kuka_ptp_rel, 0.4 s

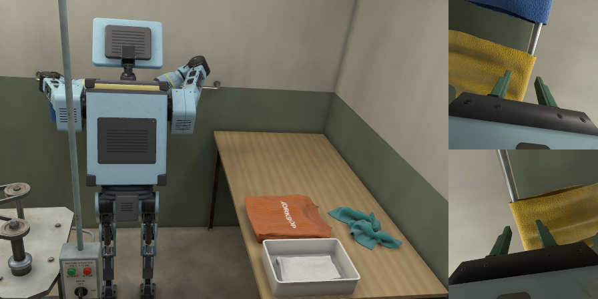R joints 133 23 -120 137 18 -100 34, 490 -90 1123, 98 1 -18, -18 1 -98, 50. L joints 110 29 -99 136 6 -104 8, 493 84 1122, 98 -3 -18, 18 -1 98, 50. Torso joints 460. Base. Camera -1753 -38 1981, 86 -21 -47, -18 -98 11

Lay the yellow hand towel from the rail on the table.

R: PTP_REL {A1 -1.33, A2 -1.15, A3 -2.85, A4 -0.83, A5 -5.73, A6 -2.49, A7 1.37}
R: GRIP(47.4)
L: PTP_REL {A1 -0.76, A2 -0.28, A3 -3.07, A4 -1.09, A5 -6.59, A6 0.60, A7 0.89}
L: GRIP(46.7)
